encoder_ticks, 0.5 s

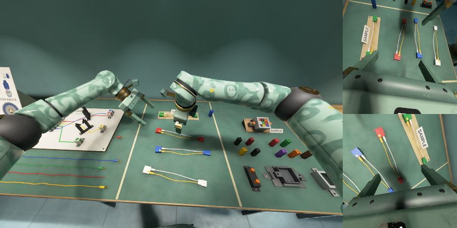R joints 93 27 -83 109 -154 119 155, 512 -95 140, 31 -7 -95, 85 -43 31, 110. L joints 87 25 -79 62 148 -92 129, 576 63 126, -23 -67 -71, -95 32 0, 110. Torso joints 270. Base. Camera 176 -9 508, 71 -7 -70, -10 -99 0
3104,2358,1103,3286,294,3402,3808,110,3039,2332,1148,2751,3737,998,3517,110,270,0,0,2048

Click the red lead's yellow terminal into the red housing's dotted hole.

done
